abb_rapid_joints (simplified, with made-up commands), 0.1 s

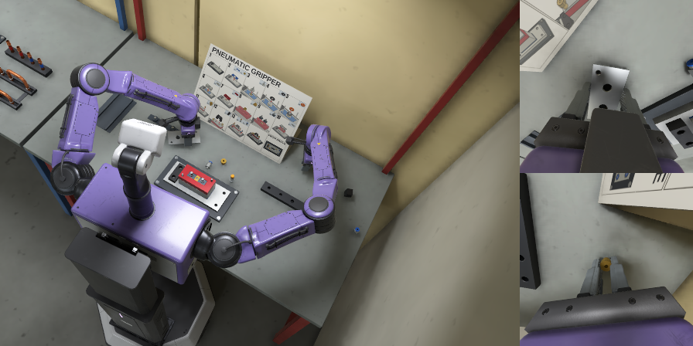R joints 108 49 56 77 81 87 -112, 584 -354 35, 0 0 -100, 95 32 -1, 19. L joints 121 20 44 101 -48 -64 22, 494 100 23, 5 3 -100, -84 -54 -5, 56. Torso joints 690. Base. Camera -320 -342 1547, 46 8 -88, 40 -91 13
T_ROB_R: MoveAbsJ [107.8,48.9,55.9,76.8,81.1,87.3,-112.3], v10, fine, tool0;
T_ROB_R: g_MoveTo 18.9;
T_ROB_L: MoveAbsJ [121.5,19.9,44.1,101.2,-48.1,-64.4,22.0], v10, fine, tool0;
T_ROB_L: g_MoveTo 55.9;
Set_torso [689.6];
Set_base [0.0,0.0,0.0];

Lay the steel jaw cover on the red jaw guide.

T_ROB_R: MoveAbsJ [111.8,49.1,55.5,77.3,80.9,91.6,-114.2], v200, fine, tool0;
T_ROB_R: g_MoveTo 0.0;
T_ROB_L: MoveAbsJ [124.4,21.8,46.0,100.8,-41.3,-69.5,19.8], v150, fine, tool0;
T_ROB_L: g_MoveTo 50.8;
